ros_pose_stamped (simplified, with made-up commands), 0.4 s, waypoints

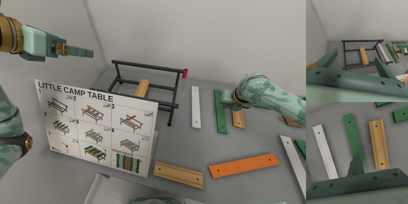R 505 -361 66, 35 -11 -93, -31 -95 -1, 0. L 520 210 357, 69 -45 -57, -55 -83 0, 110. Base. Camera 161 -3 540, 63 -3 -78, -4 -100 0
right_pose: {position: {x: 0.5050, y: -0.3612, z: 0.0662}, orientation: {x: 0.970, y: -0.156, z: 0.185, w: 0.026}}
right_gripper: {position: 0.0000}
left_pose: {position: {x: 0.5204, y: 0.2096, z: 0.3570}, orientation: {x: 0.848, y: -0.257, z: 0.444, w: 0.132}}
left_gripper: {position: 0.1100}
base: {forward: 0.0000, left: 0.0000, turn_left: 0.000}

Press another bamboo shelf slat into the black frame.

right_pose: {position: {x: 0.5024, y: -0.4212, z: 0.0812}, orientation: {x: 0.970, y: -0.156, z: 0.185, w: 0.027}}
right_gripper: {position: 0.0799}
left_pose: {position: {x: 0.5202, y: 0.2093, z: 0.3572}, orientation: {x: 0.848, y: -0.257, z: 0.444, w: 0.132}}
base: {forward: 0.0003, left: 0.0002, turn_left: 0.000}
